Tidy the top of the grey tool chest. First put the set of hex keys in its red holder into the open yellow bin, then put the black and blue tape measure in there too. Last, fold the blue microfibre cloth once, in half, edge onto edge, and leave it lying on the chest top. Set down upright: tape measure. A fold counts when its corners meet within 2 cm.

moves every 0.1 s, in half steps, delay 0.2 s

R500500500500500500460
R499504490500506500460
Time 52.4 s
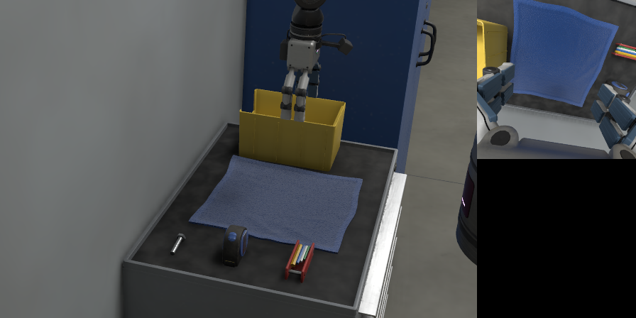C528 R536674631500600500471500404120e613580630

R499510476500514500460
R499518460500524500460
R499522445500532500460
R499524438500538500465
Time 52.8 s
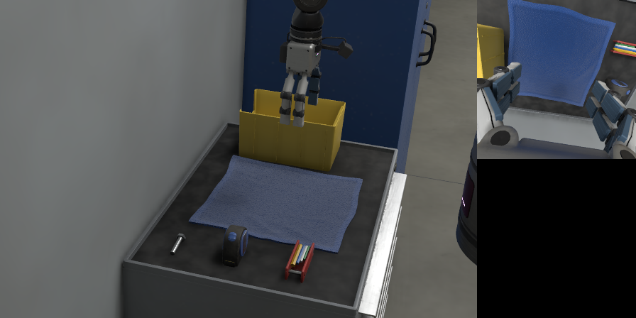C528 R536676627500600500464500407102e612581629

R498526435500540500500
R498526435500538500500
R498526435499538502500
R500526436499538502500
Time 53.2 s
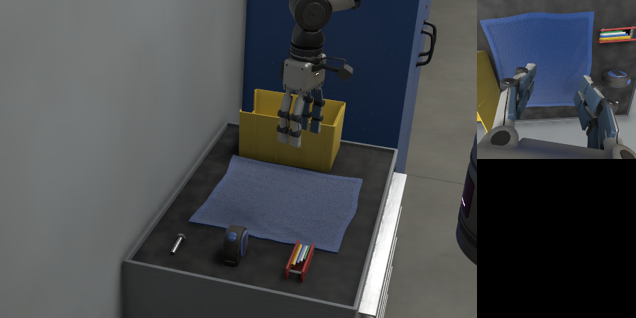C528 R536681615500600500441500420065e610582623

R499524438500538500500
R497524437498538499500
R497526437498540499500
R499526438499540502500
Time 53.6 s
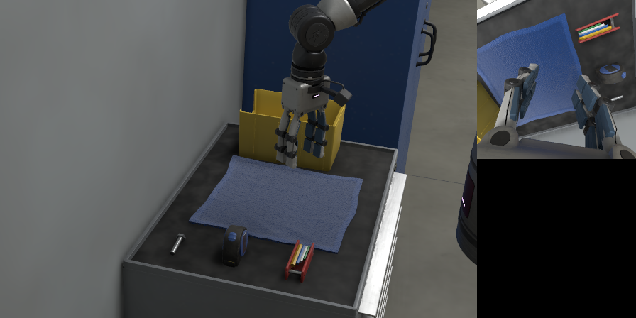C528 R535686601500600501421500439063e608585617

R500526436499538502500
R498526435500538500500
R497526437500538500500
R499526438500538500500
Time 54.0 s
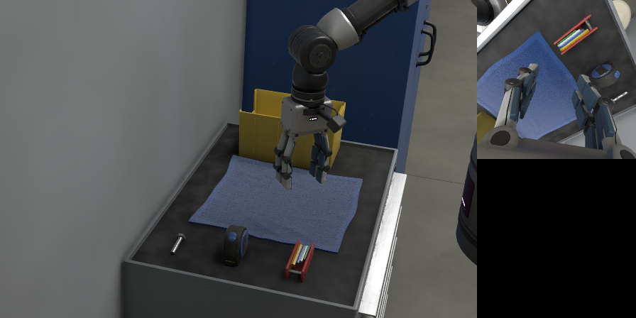C528 R535692588500600500407500464063e605590610

R500526439499540502500
R498530442499540502500
R499538448497538501500
R501544456498538499500
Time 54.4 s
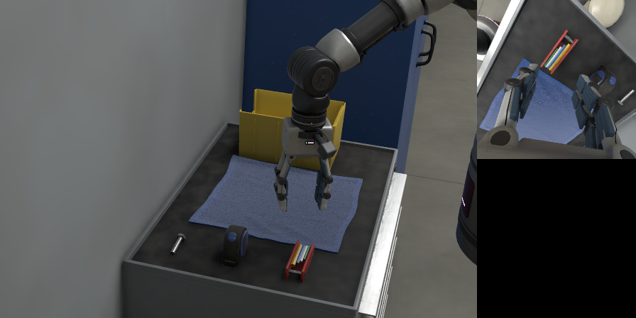C528 R535697575500600501400500492063e603595603

R502548466500538500500
R504546474500532500500
R503536483499524502500
R500522493499514502500
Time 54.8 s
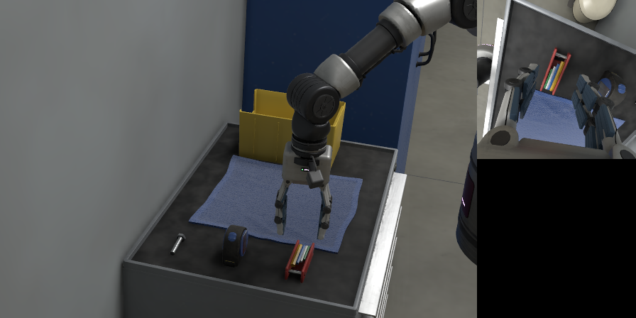C528 R535707566501600500402500519063e600602597

R501510498
hold
hold
R501520506500502500500
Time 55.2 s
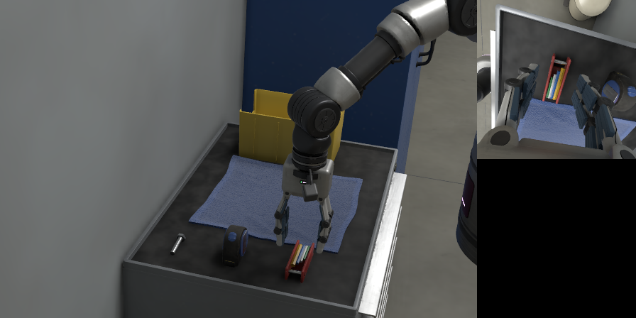C528 R535711565500600500404500528063e599605595

R503542514
R505560519500502500500
R503562521500502500500
R504554517
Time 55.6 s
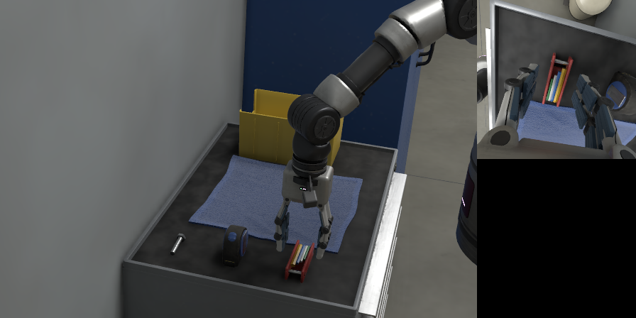C528 R536716566500600500404500529063e598606595

R504540512
R503520507
hold
hold
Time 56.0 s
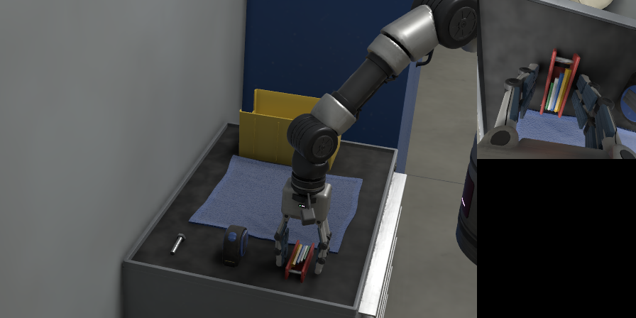C528 R536727569500600500404500530063e595611596

R500500500500500500460
R500500500500500500460
R500500500500500500460
R500500500500500500460
R500500500500500500460
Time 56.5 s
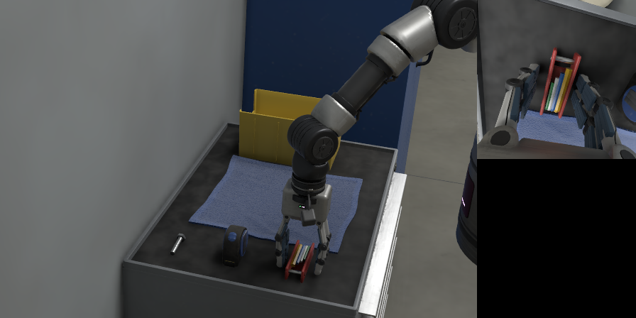C528 R536727570500600500404500529058e595611596

R500500500500500500460
R501500498500500500464
hold
hold
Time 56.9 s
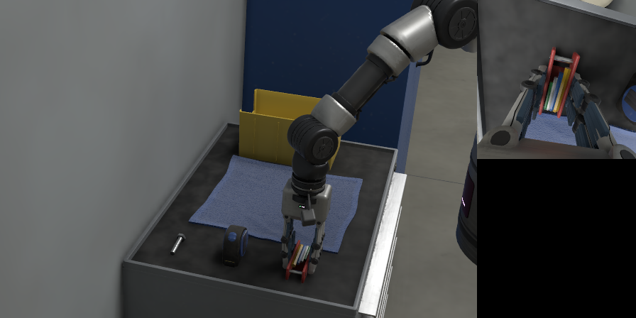C528 R536727570500600500404500529036e595611596

hold
R499476502500496500500
R500448504500490500500
R498418511500480500500
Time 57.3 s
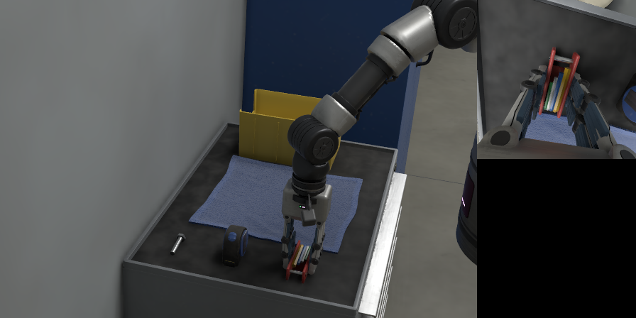C528 R537727569500600500404500529036e595611596

R499404521500472500500
R496406540500466500500
R497424562500464500500
R495448584501464498500
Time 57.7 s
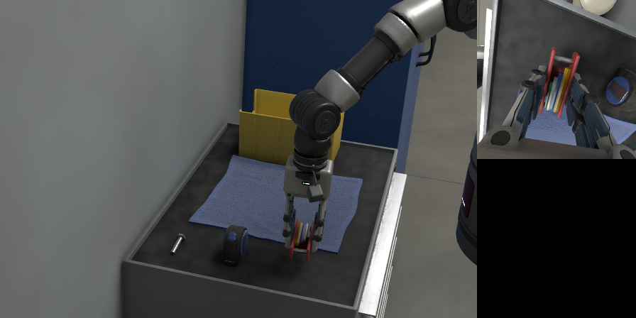C528 R536712572500600500401500516036e599602599

R493464599501466498500
R494476605501466498500
R495478607500466500500
R495478607500466500500
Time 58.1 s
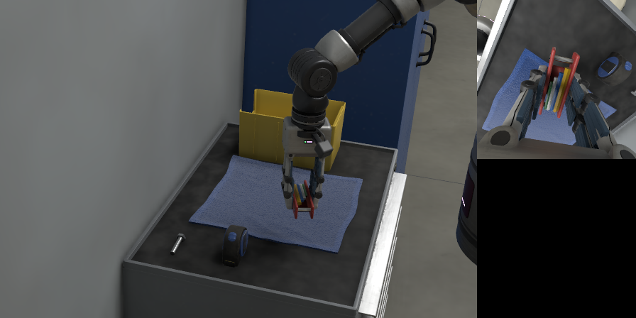C528 R535700588500600500400500491036e603593609

R493478606502468501500
R493478606503466499500
R495478607503466499500
R495478607500466500500
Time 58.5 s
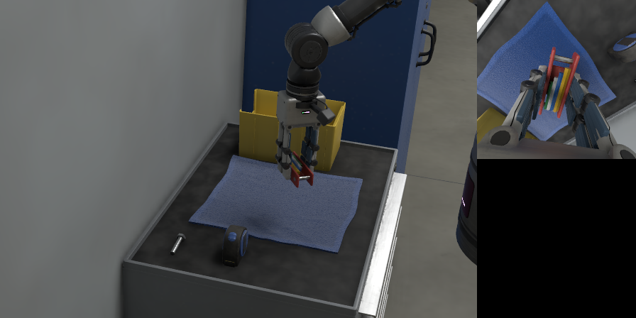C528 R534695610500600499406500467036e604589620

R494478609500466500500
R492476608500466500500
R493478606502466501500
R495480607503466499500
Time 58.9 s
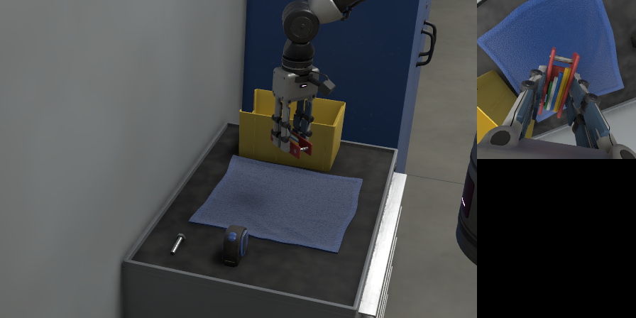C528 R533691633500600499417500445036e605587631

R495484607503466499500
R494490609500466500500
R494498609500466500500
R493502611502464501500
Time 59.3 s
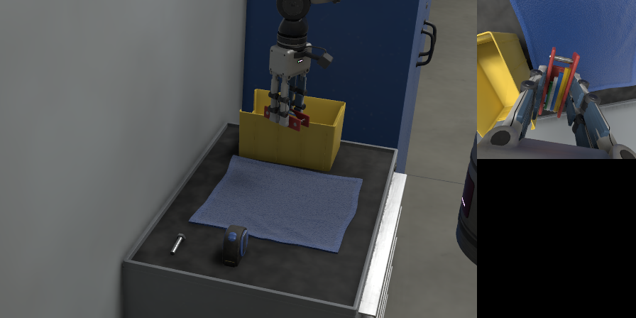C528 R531687655500600500433500426036e605589641

R493508606502464501500
R494514605502466501500
R494518600500470500500
R495516577500476500500
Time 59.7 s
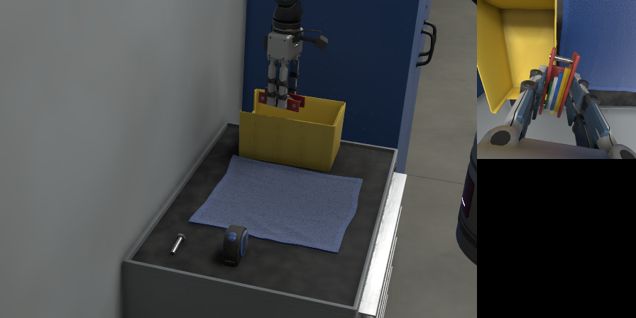C528 R530687678500600499454499411036e602595652

R495512553502482501500
R499506525
R500500507
R500498500
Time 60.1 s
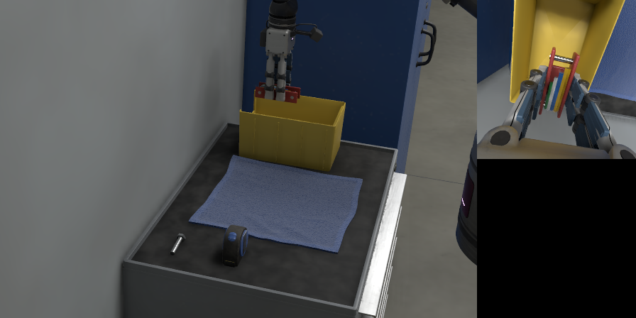C528 R529691695500600499471499404036e600603661

hold
R500502500
R501522498
R501546498
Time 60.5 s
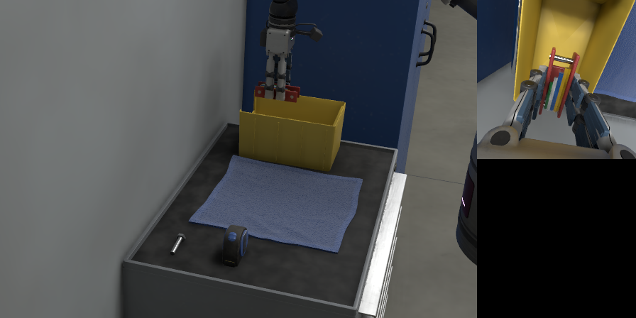C528 R529691696500600500472500404036e600603662

R500574500
R498590499
R500600500
R500594500
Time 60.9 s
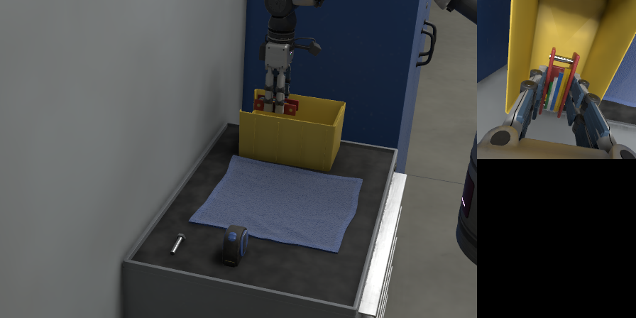C528 R529702696500600500472500404036e598607663

R500576500
R501556498
R500536500
R500526500500498500514
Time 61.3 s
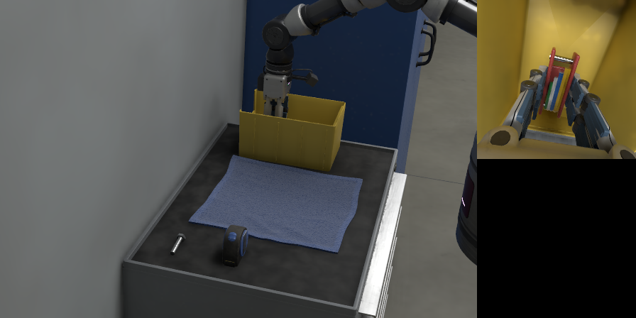C528 R529721696500600500472500404036e594616665

R500514500
hold
R500500500
hold
